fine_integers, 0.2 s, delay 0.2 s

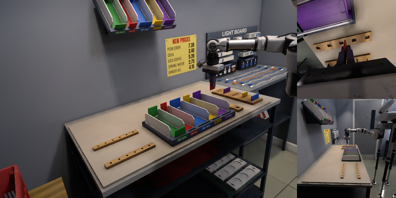R 721 -122 129, 1 -5 -100, 100 2 1, 4. Base. Camera -8 740 484, 81 -47 -36, -53 -84 -9
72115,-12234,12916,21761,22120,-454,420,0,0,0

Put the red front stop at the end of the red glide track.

67201,-3152,13676,21622,21985,-716,0,1,1,0
